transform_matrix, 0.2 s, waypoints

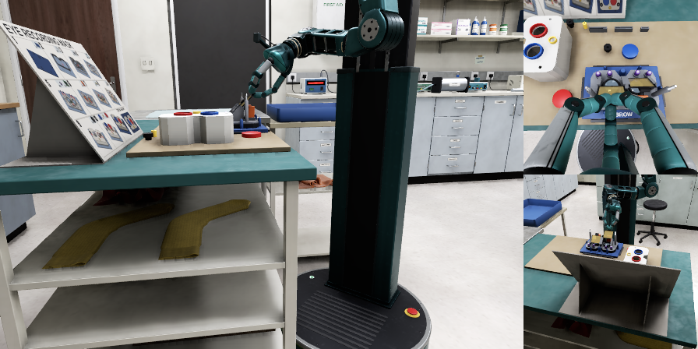R 196 -261 991, 46 -47 -75, -88 -33 -33, 2, tips 0 -7 151, 7 4 151, -11 7 152. Base. Camera 1046 402 1014, -77 -58 -26, -60 80 -1
matrix: 0.090 -0.882 0.462 0.196 -0.815 -0.332 -0.474 -0.261 0.572 -0.334 -0.749 0.991; gripper: 0.002; thumb: 0.000 -0.007 0.151; index: 0.007 0.004 0.151; middle: -0.011 0.007 0.152
base: 0.000 0.000 0.000

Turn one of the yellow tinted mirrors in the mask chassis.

matrix: 0.090 -0.882 0.462 0.203 -0.815 -0.332 -0.475 -0.267 0.573 -0.334 -0.749 0.981; gripper: 0.000; thumb: -0.001 0.002 0.146; index: -0.005 0.003 0.146; middle: 0.011 -0.001 0.138
